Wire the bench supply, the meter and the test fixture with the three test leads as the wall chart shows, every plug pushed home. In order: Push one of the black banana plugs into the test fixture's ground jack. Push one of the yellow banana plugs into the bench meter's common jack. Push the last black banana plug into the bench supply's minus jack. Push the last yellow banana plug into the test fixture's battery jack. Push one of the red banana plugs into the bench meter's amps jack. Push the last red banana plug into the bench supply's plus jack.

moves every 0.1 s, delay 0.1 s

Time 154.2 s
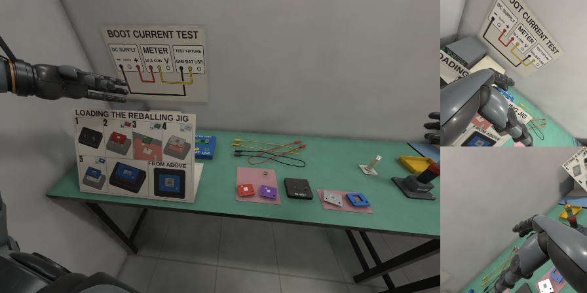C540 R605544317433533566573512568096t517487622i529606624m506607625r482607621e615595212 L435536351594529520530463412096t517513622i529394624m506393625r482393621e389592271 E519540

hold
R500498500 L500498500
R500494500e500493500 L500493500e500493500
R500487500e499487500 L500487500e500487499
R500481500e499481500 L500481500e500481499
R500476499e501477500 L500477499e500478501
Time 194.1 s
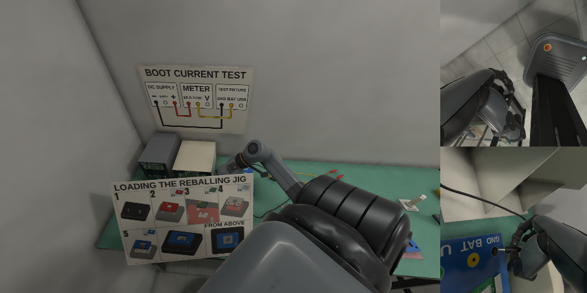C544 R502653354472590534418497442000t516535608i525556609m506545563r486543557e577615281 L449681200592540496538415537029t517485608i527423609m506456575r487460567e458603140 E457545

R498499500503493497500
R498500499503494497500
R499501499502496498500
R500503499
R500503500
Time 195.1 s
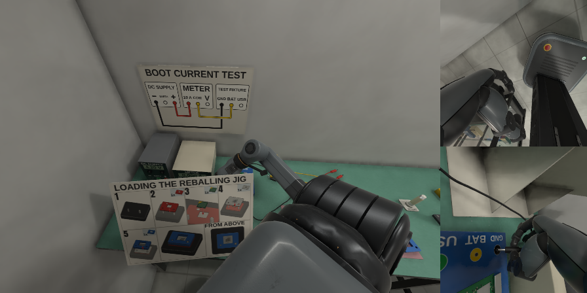C544 R502655353473589536424503435000t516535608i525556609m506545563r486543557e578614284 L449681200592540496538415537029t517485608i527423609m506456575r487460567e458603140 E457545

R505500499
R504500498500500501500
R503499499501500506500
R504499499502500511500
R504500499503500513500
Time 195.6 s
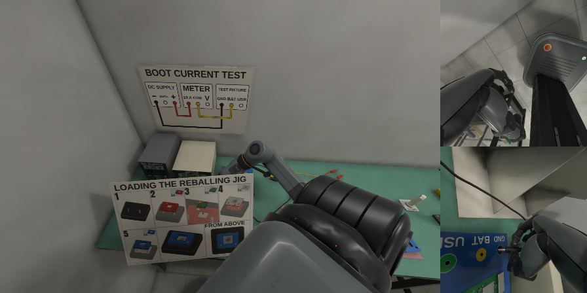C544 R504654353467587537424499435000t516535608i525556609m506545563r486543557e578614281 L449681200592540496538415537029t517485608i527423609m506456575r487460567e458603140 E457545

R503500499504500514500
R503500499503500514500
R503501499503500514500r500500499
R504501499503500513500t502506497i500494497
R504502499503500513500t502507497
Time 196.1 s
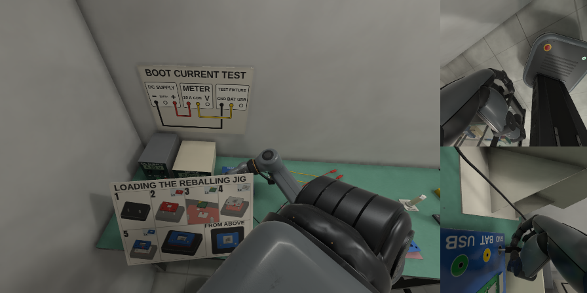C544 R505654353446573542426483434000t516535608i525556609m506545563r486543557e575617272 L449681200592540496538415537029t517485608i527423609m506456575r487460567e458603140 E457545

R503502499503500514500i499493497
R503503499503500513500
R502503500502500508500t503507497
hold
hold
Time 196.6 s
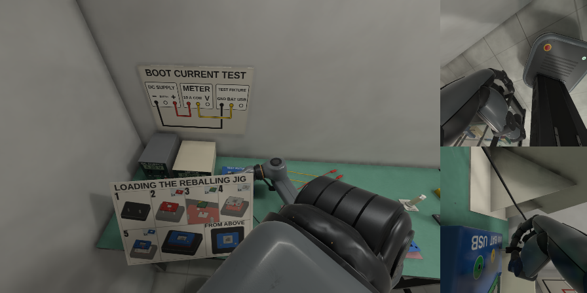C544 R507653352433559545431472433000t515535607i525556609m506545563r486543556e571619267 L449681200592540496538415537029t517485608i527423609m506456575r487460567e458603141 E457545

R500500500499500499500
R499498500499500498500
R496497501498501494500
R492498502497503490500t503505498i500495497e502500503
R491499503496503488500t502504499i500497498m500500501r500500501
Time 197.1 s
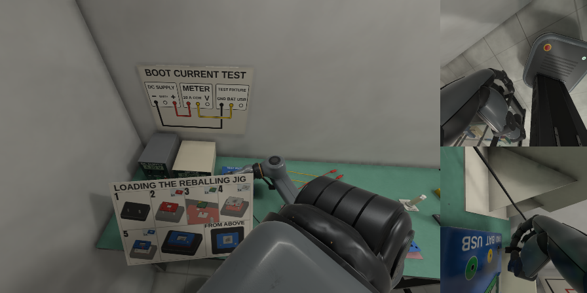C544 R505652352437564544428475435000t516535607i525556609m506545563r486543556e572618267 L449681200592540496539415537029t517485608i527423609m506456575r487460567e458603140 E457545

R490499503496503488500m500499502r500499502
R492499503496503488500
R494500502497503490500m500499502r500499502
R496500501498502495500
hold
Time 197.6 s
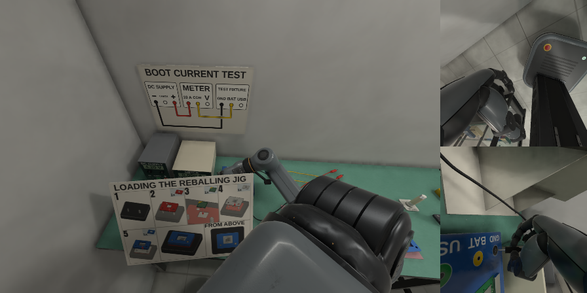C544 R502653354454578543421486441000t516535608i525556609m506544566r487542559e574617272 L449681200592540496538415537029t517485608i527423609m506456575r487460567e458603140 E457545

Ri500496498
hold
Rt502505498i500495498
R500501500501499499500m500500499r500500499
R500502500502498498500
R500502500502497498500m500501499r500501499
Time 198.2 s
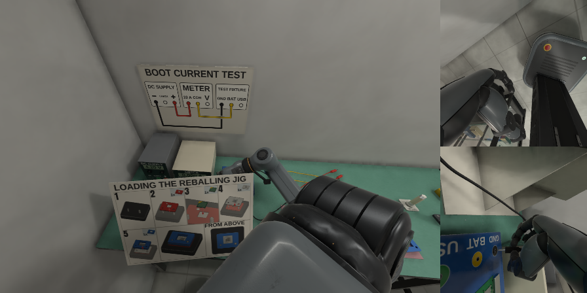C544 R502653354455578543421487440000t516535608i525556609m506544566r487542559e574617273 L449681200592540496538415537029t517485608i527423609m506456575r487460567e458603140 E457545

R500502500
R501502500
R502502499
R504502499t502506497i500495497
R504503499i499494497m500500499r500500499
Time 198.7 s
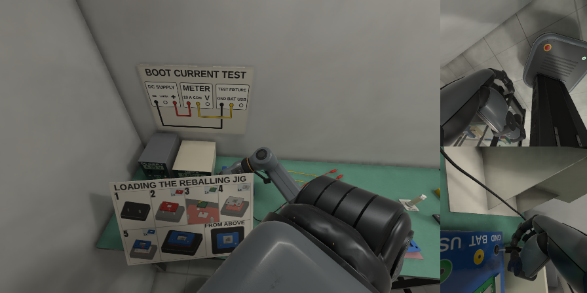C544 R502654354455578543422489438000t516535608i525556609m506545565r486543558e575617273 L449681200592540496538415537029t517485608i527423609m506456575r487460567e458603140 E457545

R504503500t503507497i500493496
hold
Rt502508497m500500499
hold
Rt502505497i499495497
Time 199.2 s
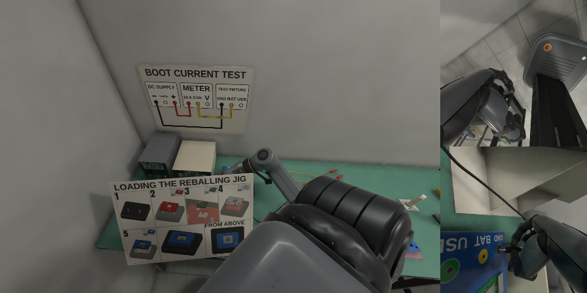C544 R503654354455578543422489438000t516535608i525556609m506545564r486543557e575617273 L449681200592540496538415537029t517485608i527423609m506456575r487460567e458603140 E457545

Rt503506497i500494497
R502500499500501504500t503505498
R505499498501501511500t503506498
R507499498501501514500t502507497
R507500498501501515500t503508497i500493496
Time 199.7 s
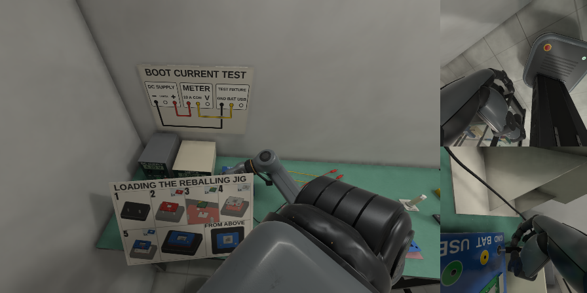C544 R504654353450575544423484439000t516535608i525556609m506545563r486543557e574617270 L449681200592540496538415537029t517485608i527423609m506456575r487460567e458603140 E457545

R507501498500500515500
R507502498500500515500
R505502499501501511500
hold
hold
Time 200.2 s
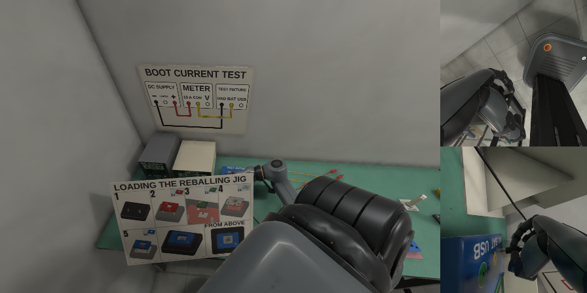C544 R507653352433559545428465439000t515535608i525556609m506545563r486543557e570619265 L449681200592540496538415537029t517485608i527423609m506456575r487460567e458603140 E457545

R501502500
R501503500
R501504499
R501505499
R501504500499500500500
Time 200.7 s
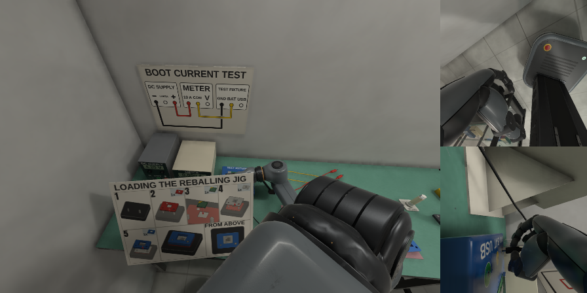C544 R507654352433558546428465440000t515535608i525556609m506545563r486543557e569620265 L449681200592540496538415537029t517485608i527423609m506456575r487460567e458603140 E457545

R500503500
hold
hold
R500501500t503506497m500500501
R500499500t503501498i500499498m500499505r500499504
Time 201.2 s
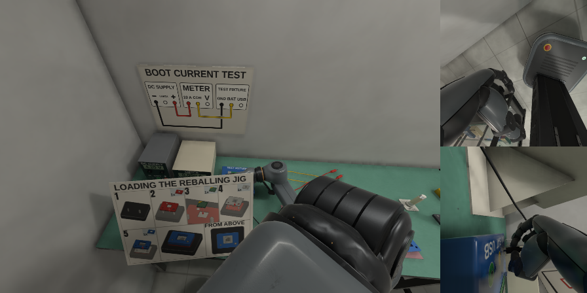C544 R507655353433558545429464440000t515535608i525556609m506545563r486543557e569620266 L449681200592540496538415537029t517485608i527423609m506456575r487460567e458603140 E457545

R499495500t502495500i500506499m500499509r500499505
R497491500t502493501i501508500m500501507r500497507
R496487500t501493501i501508501m500501507r500499507e498500500
R495485500t500497500i500504501m500500506
R496490501i500501500m500500505
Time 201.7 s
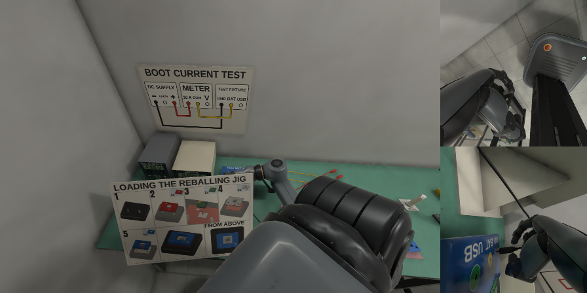C544 R505651352433559545429464440010t517528608i526564609m506544573r487540566e569620265 L449681200592540496538415537029t517485608i527423609m506456575r487460567e458603140 E457545

Rm500500503
Ri500499500
hold
Rt500501500i500499500m500501500
Rt500505500i499495500m500500499
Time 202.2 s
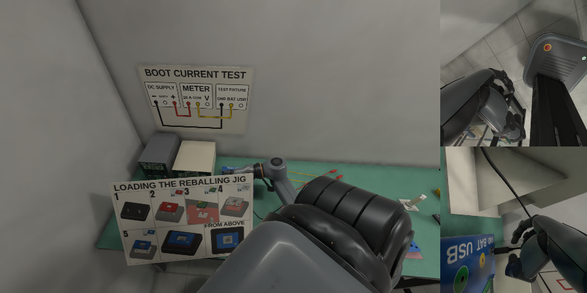C544 R505649353433559545429464440009t517528608i526564609m506543577r487541567e569620266 L449681200592540496539415537029t517485608i527423609m506456575r487460567e458603140 E457545

Rt500504500m500500498
R500499500i499495500
Rt500502500i499495500
Rt500502500i499495500
Rt500503500i499494500
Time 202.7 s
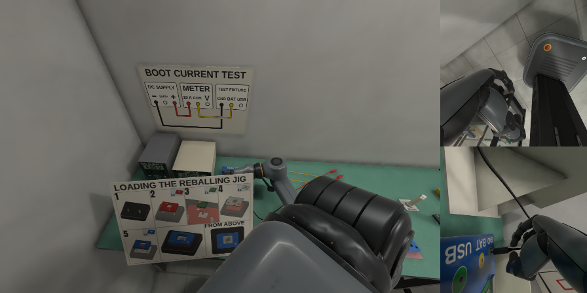C544 R505649353433559545429464440000t517533608i525557609m506543575r487541567e569620266 L449681200592540496538415537029t517485608i527423609m506456575r487460567e458603140 E457545

Rt500504499i499494499
Rt500504500i499495499
Rt501501499i500499499
Rt501504498i500496497m500501499r500500499
Rt501507496i499492495m500500497r500500497
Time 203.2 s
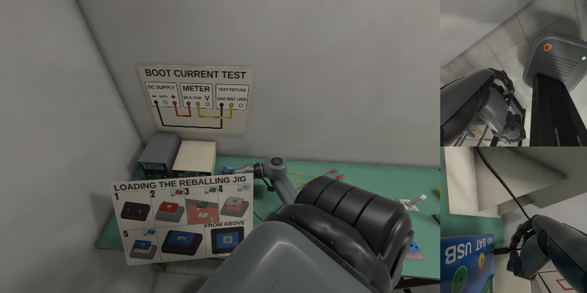C544 R505649353433559545429464440000t517535608i524552609m506543574r487541567e569620266 L449681200592540496538415537029t517485608i527423609m506456575r487460567e458603140 E457545

Rt501509496i499491495m500500497
Rm500500497r500500497
Rm500500497r500500497
R500501500m500500497r500500497
Rm500500497r500500497
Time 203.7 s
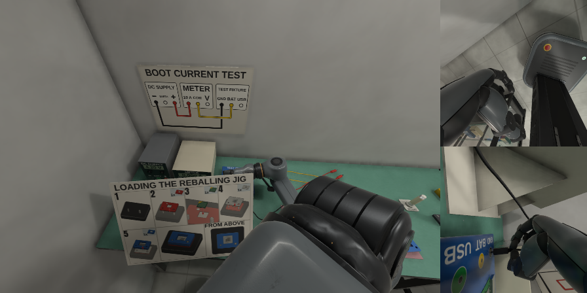C544 R505649353433559545429464440000t517536607i524550609m506544569r487541562e569620266 L449681200592540496538415537029t517485608i527423609m506456575r487460567e458603140 E457545

R500503499i499492495m500500497r500500497
R500505499m500500497
R500507500t502509496m500500497r500501497
R500509501m500501498
R500511501m500501498
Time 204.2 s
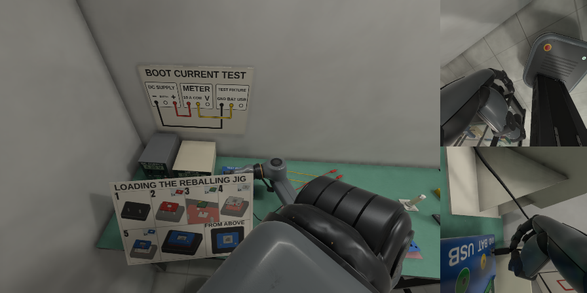C544 R505650353432558545429464440000t515537607i524550608m506544565r487541558e569620266 L449681200592540496538415537029t517485608i527423609m506456575r487460567e458603141 E457545

R500513500r500501499
R500511500
R501511499
R501511500
hold
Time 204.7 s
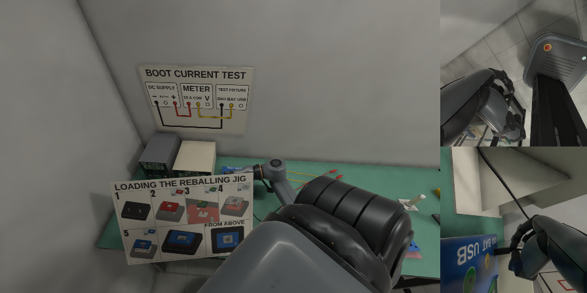C544 R505651353432558546429464439000t515537606i524550608m506545563r486542556e569620267 L449682201592540496538415537029t517485608i527423609m506456575r487460567e458603141 E457545

hold
R500505500
R500501500
R500500500
R500499500
hold
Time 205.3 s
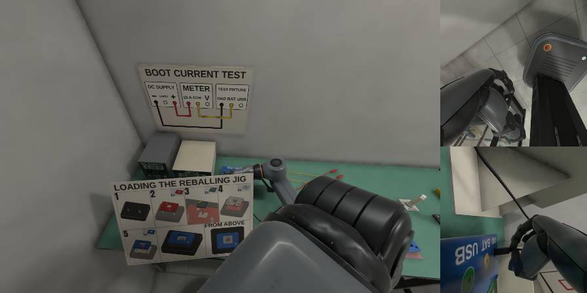C544 R505651352433559545428464440000t515537606i524550608m506545563r486542556e569620265 L449681200592540496538415537029t517485608i527423609m506456575r487460567e458603140 E457545

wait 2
Rt503507497i499494496m500500501r500500501
Rt502500500i500502499m500499505r500499504
Rt502493500i501512500m500498508r500500507
Rt501490502i501514501m500500506r500498508
Rt501490502i501512501m500501508r500499506
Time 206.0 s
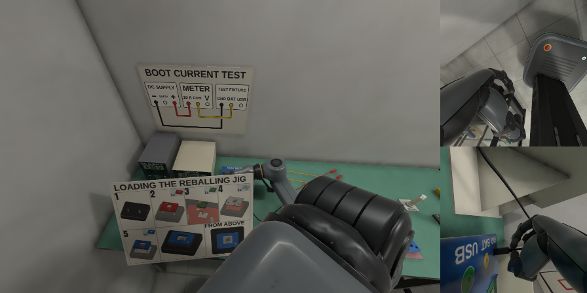C544 R505651353433559545429464440000t517533607i525557608m506543569r487542562e569620265 L449681200592540496538415537029t517485608i527423609m506456575r487460567e458603140 E457545

Rt501495500m500501508
Ri500502500m500501507
Rt500501499
R505496496m500502502
R516489489501499499500
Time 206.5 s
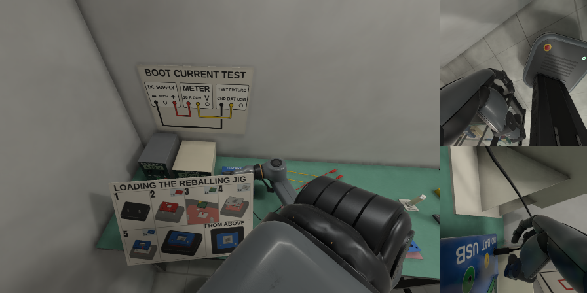C544 R505651352433559545429464440012t517527607i526566609m506544577r487541566e569620265 L449681200592540496539415537029t517485608i527423609m506456575r487460567e458603140 E457545

R522485487503497496500m500501500
R521485490506494490500m500500499e518490495
R520485493508492487500
R520485495508491486500m500500498
R515489497506492489500
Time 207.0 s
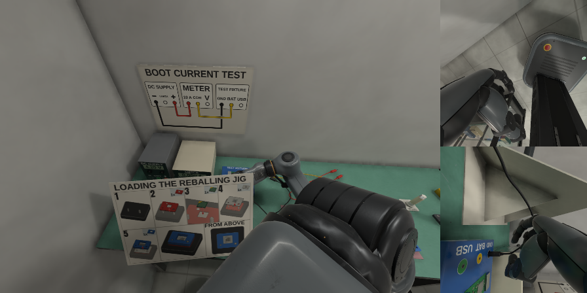C544 R516643347438564545431482430011t517527607i526566609m506544577r487541566e578614262 L449681200592540496538415537029t517485608i527423609m506456575r487460567e458603140 E457545

R507495499503496494500
Rm500499499
hold
hold
R508493499503496494500
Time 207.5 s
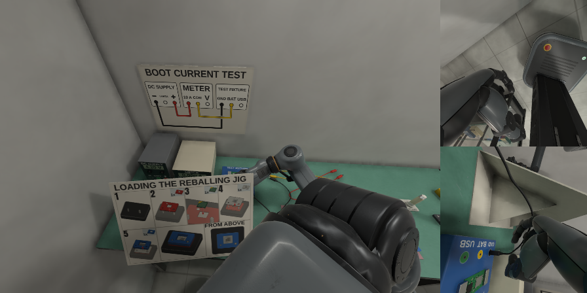C544 R519641347441567545433490426011t517527607i526566609m506544575r487541566e583611264 L449681200592540496538415537029t517485608i527423609m506456575r487460567e458603140 E457545

R517486498507492488500
R520484497508490486500
R519484498507490486500
R519485499507490485500
R518486500507489485500
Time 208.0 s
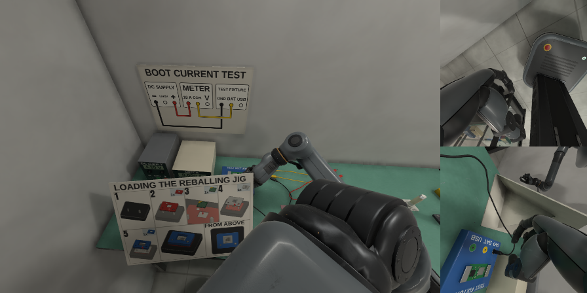C544 R528634346450574545446514417011t517527607i526566609m506544575r487541566e591604267 L449681200592540496538415537029t517485608i527423609m506456575r487460567e458603140 E457545

R517486501506489486500
R516487501506489486500e512484513
R516489502505488486500
R515490503505488486500
R514491503504488485500
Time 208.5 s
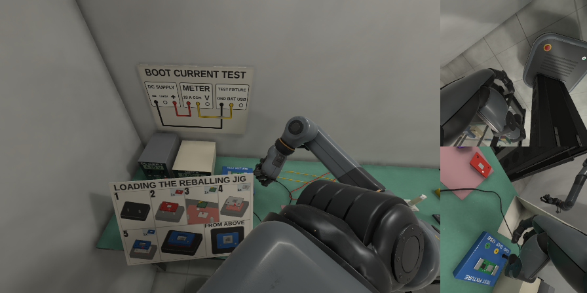C544 R538627347461581544472535411011t517527607i526566609m506544575r487541566e599594274 L449681200592540496538415537029t517485608i527423609m506456575r487460567e458603140 E457545

R513492503503488485500
R512494505503488486500e512470519
R511495505502487487500e512467519
R511497505501486486500
R511499505500487486500
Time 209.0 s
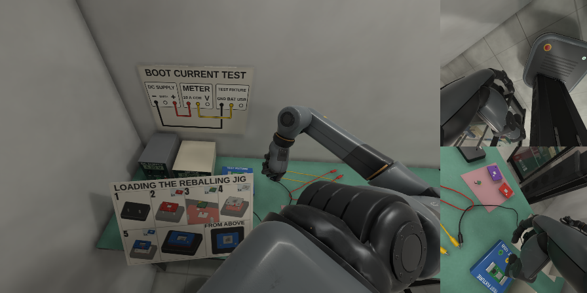C544 R545624349473587541505544410011t517527607i526566609m506544575r487541566e605580284 L449681200592540496538415537029t517485608i527423609m506456575r487460567e458603140 E457545

R510501506499487486500
R510502506499487486500
R509503505497487486500e500471523
R509505504496487486500e497466526
R509507504495488487500e493474525
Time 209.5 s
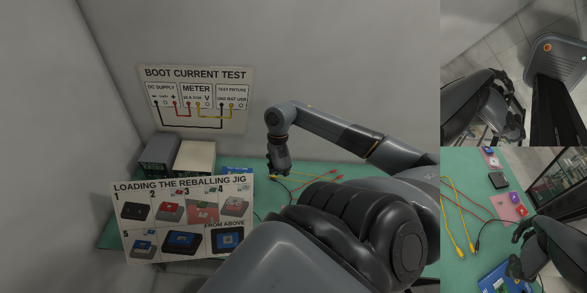C544 R551625351487594533538535415011t517527607i526566609m506544575r487541566e605568296 L449681200592540496538415537029t517485608i527423609m506456575r487460567e458603140 E457545

R509509503494488487500
R508512502492488487500e489478526
R507515501492488488500e485471528
R509519502493490490500e482475527
R510522502493492492500
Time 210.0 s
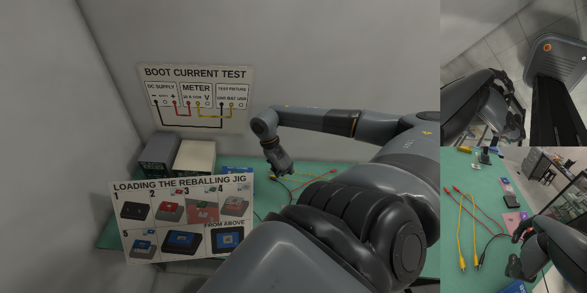C544 R556632352504598520563513423011t517527607i526566609m506544575r487541566e599553310 L449681200592540496539415537029t517485608i527423609m506456575r487460567e458602140 E457545

R507514502
R503505501499499499500
hold
hold
R499499500
